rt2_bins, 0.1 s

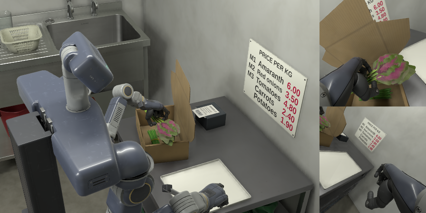R 392 -195 192, 36 11 -93, 89 28 37, 29, tips 16 17 107, 16 77 108, 6 44 74, -10 40 66, -21 39 60. L 492 336 163, 16 -18 -97, -99 1 -16, 13, tips 17 -28 107, 17 -67 108, 7 -45 64, -10 -43 56, -22 -41 51. Base. Camera -271 -969 1247, 42 72 -55, 86 -51 0

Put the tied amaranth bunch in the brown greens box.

0 128 128 128 128 128 128 177 128 128 128 128 128 128 128 128 128 128 128 128 128 128 128 138 143 127 129 127 114 255 128 128 128 128 128 128 128 128 128 128 128 128 128 128 128 128 128 128
